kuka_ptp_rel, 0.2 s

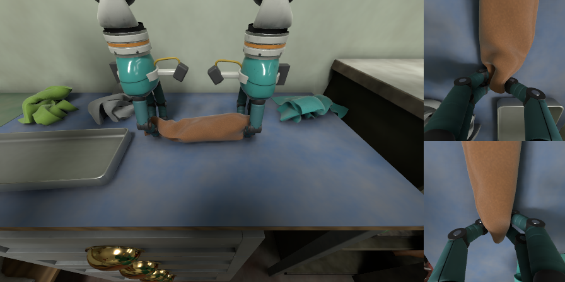R joints 77 38 -75 93 78 -82 70, 448 -77 843, 0 0 -100, 100 1 0, 0, tips 0 -7 143, 12 12 144, -12 5 148. L joints 108 40 -121 94 107 -47 63, 461 123 843, 1 0 -100, -100 1 -1, 1, tips 0 15 145, 12 -3 147, -12 -1 146. Torso joints 486. Base. Head 0 43. Camera 191 0 1049, 73 0 -68, 0 -100 0

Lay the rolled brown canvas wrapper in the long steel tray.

R: PTP_REL {A1 0.87, A2 0.41, A3 0.18, A4 0.52, A5 0.99, A6 -0.55, A7 0.23}
R: SET_thumb({thumb_x 0.0, thumb_y 1.0, thumb_z 0.2})
R: SET_index({index_x 0.0, index_y -1.0, index_z 0.0})
L: PTP_REL {A1 0.89, A2 0.81, A3 0.47, A4 0.84, A5 0.51, A6 -0.89, A7 -0.13}
L: GRIP(0.0)
